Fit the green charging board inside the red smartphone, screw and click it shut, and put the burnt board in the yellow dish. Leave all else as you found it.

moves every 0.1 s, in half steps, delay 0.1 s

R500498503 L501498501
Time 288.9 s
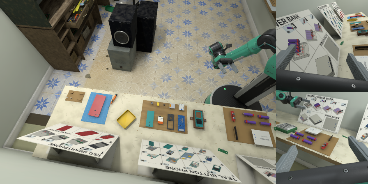C561 R649689389524508403409469475110e686758470 L718686256401506487490538592110e863661272

R500494503 L501494501
R501486501e500486500 L501484501e500488500
R501472501e504472499 L503470503e500474500
R500458503e501460499 L503456503e500462500
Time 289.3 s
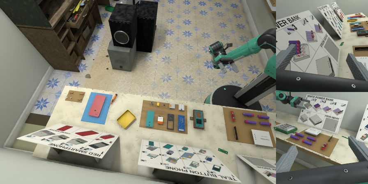C561 R649687389524508403409469474110e686757470 L718683256401507487490538592110e863660272

R500450503e494454500 L503448503e500454500
R500444503e489452500 L501444501e500448500
R501448501e494454500 L500448503e500454500
R501452501e497456500 L500452503e500458500
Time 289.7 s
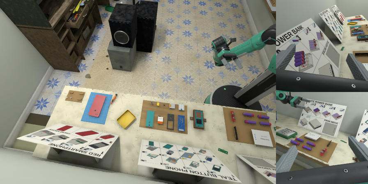C561 R649676390524508403409468474110e685748470 L718673256401507487490538592110e863650272

R501458501e503458500 L503456503e500462500
R501458504e501458499 L503456503e500460500
R501458504e501458499 L503456503e500462500
R500456503e500458500 L501456501e500460500
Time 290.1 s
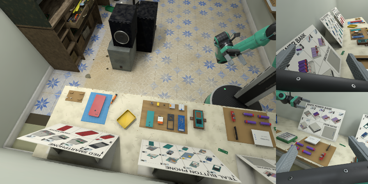C561 R649666390524508403409469474110e685736470 L718662256401507487490538592110e863638272

R501456501e500458500 L501456501e499460499
R501458501e500458500 L501458501e499460499
R500458503e500458500 L503456503e500462500
R500464503e507460499 L503460503e500468500
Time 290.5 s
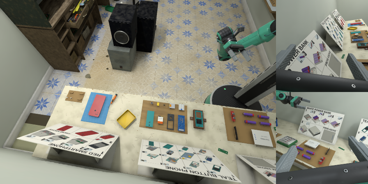C561 R649658389524508403409469474110e685729470 L718654256401507487490538592110e863631272

R500474503e513468499 L501472504e499478499
Le501492499
hold
hold
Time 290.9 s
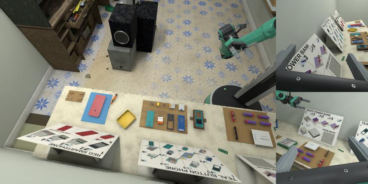C561 R649654389524508403408469475110e686723470 L718651256401507487490538592110e863626272

L501494501
hold
hold
B501498501
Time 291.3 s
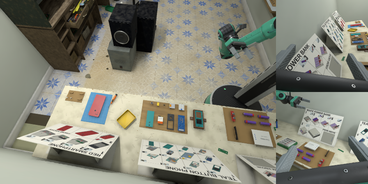C561 R649654389524508403409469474110e686723470 L718650256401507487490538592110e863626272

B501495501
L500498503 B502492502
B504488504
B505484505
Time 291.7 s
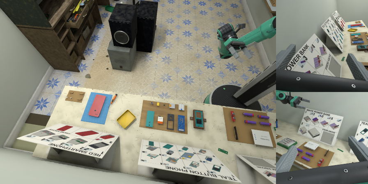C561 R647654390525508403409469474110e684723471 L717650257401506486490538592110e862626273

B506481506
B507478507
B508474508
B509471509
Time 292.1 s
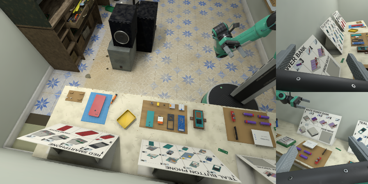C561 R639654393527508404409469472110e673723475 L712650261401506484488538592110e856626281

B510468510
B511465511
B512461512
B513459513
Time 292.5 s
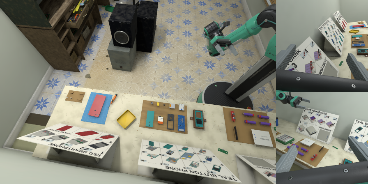C561 R628654396530508405410469470110e662723478 L704650267402506481485538591110e849626289

B514456513
B515453514
B515450515
B516447517
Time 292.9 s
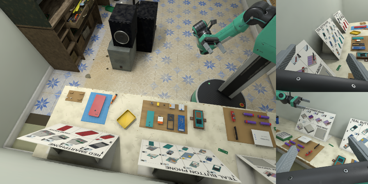C561 R609654401534508406412469465110e637723485 L691650276403507477481538590110e834626306

B517445517
B519443518
B519441518
B520438519
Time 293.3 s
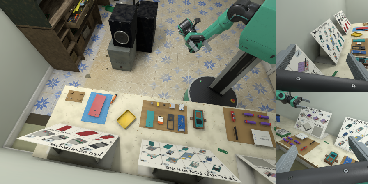C561 R591654405538508408413469461110e619723490 L679650284404506472477538589110e822626318

B520436520
B521435520
B521433520
B522432521
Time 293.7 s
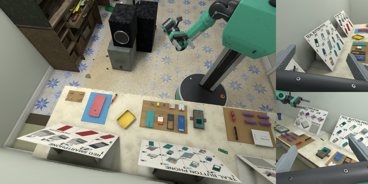C561 R567654410544508410416469456110e590723495 L661650293406506467472538588110e803626336

B523430522
B523430522
B523428522
B523428523
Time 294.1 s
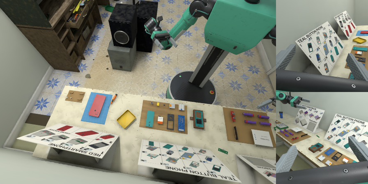C561 R537654412550508414419469450110e550723500 L640650303409507460465538586110e775626358

B524427523
B524426523
B524425523
B524426523
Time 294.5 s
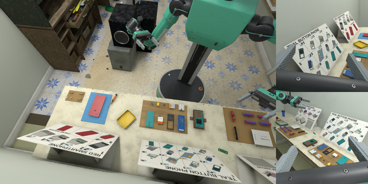C561 R509654413556508417423469445110e515723501 L619650311412507454460538583110e750626375

B524426523
B524426523
B524426523
B524426523
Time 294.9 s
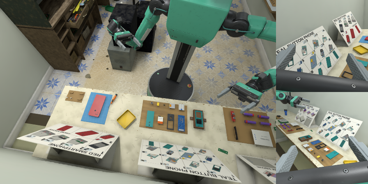C561 R480654412561508421427469440110e481723500 L597650318415506448454538580110e723626390

B523427522
B523428522
B523429522
B523430522
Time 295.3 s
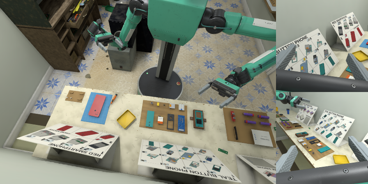C561 R456654409566508425430469436110e456723498 L578650322418506443449538577110e703626401

B522432521
B521433521
B521434520
B521436520
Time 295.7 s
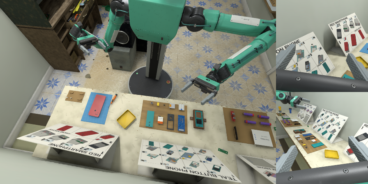C561 R427654404571508430435469431110e417723492 L556650326422506437444538573110e671626414

B520438519
B519440519
B518442518
B518445517
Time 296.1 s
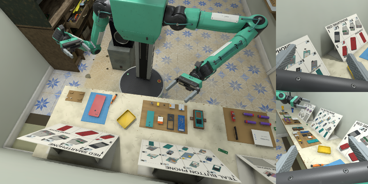C561 R405654399575508434439469427110e390723486 L537650328426507433440538570110e648626423

B517447516
B516449516
B515452515
B514455514
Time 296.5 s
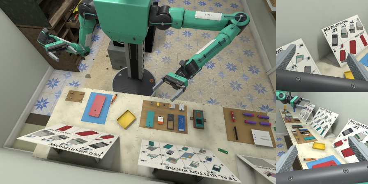C561 R386654393578508438443469424110e367723480 L522650329429507430437538567110e628626429

B513458513
B512461512
B511464511
B510467510
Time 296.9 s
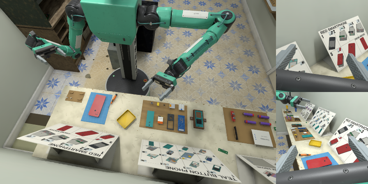C561 R372654389580508440445469422110e349723474 L510650329432507427434538565110e612626433

B510470509
B509473508
B507477508
B506481507
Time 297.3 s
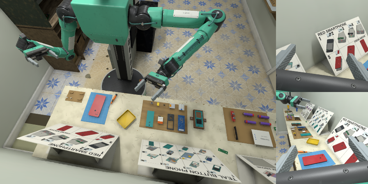C561 R363654385581508442447469421110e340723471 L502650328433507426433538563110e603626434

B505484505
B504487504
B503490503
B502494502
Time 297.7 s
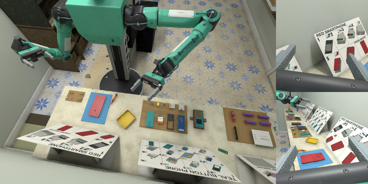C561 R358654383582508444448469420110e333723468 L498650329435507425432538562110e597626436

hold
hold
hold
hold
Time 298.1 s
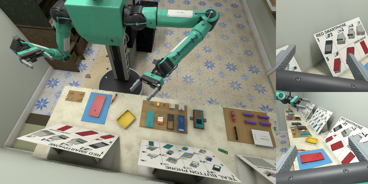C561 R357654383582508444448469420110e331723467 L497650328435506425432538562110e595626436

hold
R499500499500502503486 L500498503493500496488
R503502494499502507500 L500496503484500493500
R508502489496504513500 L499496504470502487500
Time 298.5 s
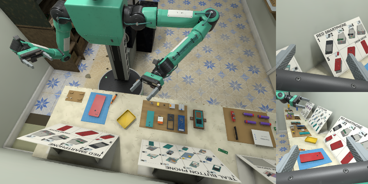C561 R357654382582509443448468421096e331723467 L497650328435505424433542561110e595626436

R511506480496506518500 L497496506456504482500
R514508474496508524500 L494494511445506476500
R514508472496508527500 L489494517439508473500
R514506472494508525500 L482496527435512472500
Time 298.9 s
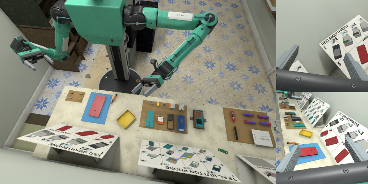C561 R360656377577519439451458424096e327721465 L497649330432490427443569544098e595631436

R511508472494508525500 L476498533433514471500
R511510472493510527500 L472500540433516468500
R508510472492510526500e490492479 L471500544433518465500
R507508473490510524500 L472502545433518462500
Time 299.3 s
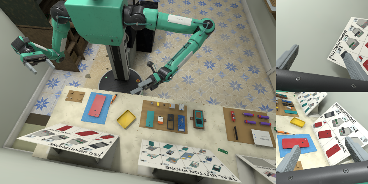C561 R363658370567531433456443430096e322718459 L491650337419475446469595503098e595641435

R507510473492512523500 L472504545433518462500
R507510473492512523500 L475504540432516464500
R506508475490510524500 L479502533431514468500
R504510473489512523500 L480500526429510472500
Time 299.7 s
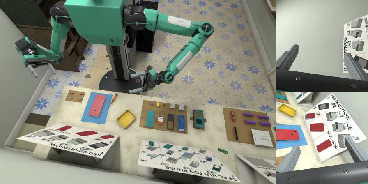C561 R365660364557537426461433437096e321717456 L486651344409477466490592463098e594644434

R504510473489512520500 L480498520426508478500
R504508476489512520500 L479496516425504488500
R504508476487512521500 L479496510425500496500
R506510477486512520500 L479496510424498503500
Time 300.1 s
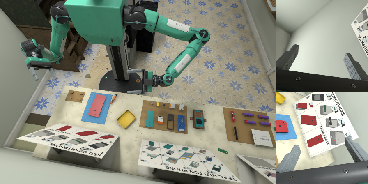C561 R366663357542538418469421447096e322716454 L481651348405475484500555416098e591656430

R507508479487512518500 L480496511422496507500
R506508480487512518500 L480498514425492513500
R504506482486512517500 L482502516427486517500
R506506483485512516500 L483504520427482520500
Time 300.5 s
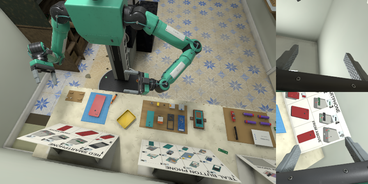C561 R368665352530535411476413458096e325719453 L477651350408462496504502400098e583675427

R507506484483512517500 L487508521427480520500
R507504487485512518500 L492512523428476522500e436598513
R507502487485510518500 L492516526429472520500e435594520
R507502490483510517500 L494520528429470517500
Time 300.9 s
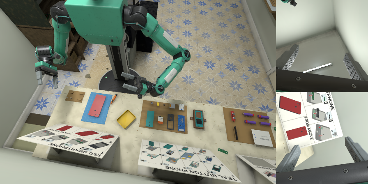C561 R370666349519527406485406470096e331722454 L475654354414449504524452415098e571696430

R508502491483510517500 L496522530429468515500
R507502493483510517500 L496524533431466510500
R507502493482508518500 L495526534431464505500
R510502496482508518500 L493528533431464499500
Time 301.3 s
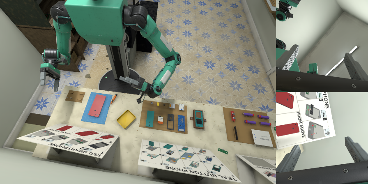C561 R371667347510518402495402481096e336724456 L475659360416447510543424452098e563706435

R508498497483506520500 L493530530431464493500
R510498499482506521500 L492532528431466485500
R511498500482504521500 L489534526432470478500
R513500501483504523500e509504523 L489534520433472471500
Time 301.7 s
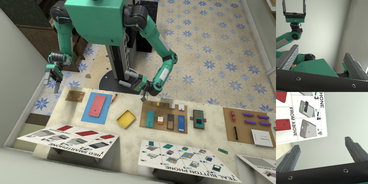C561 R374667346504506400510401495096e340727461 L473666366409460512541409507098e558711442

R511500500482502524500 L487536516435474466500
R513498501482500524500 L487538507436476462500
R514500503482498524500 L489540500439476459500
R517500503482498527500 L493542493439476456500e527478507
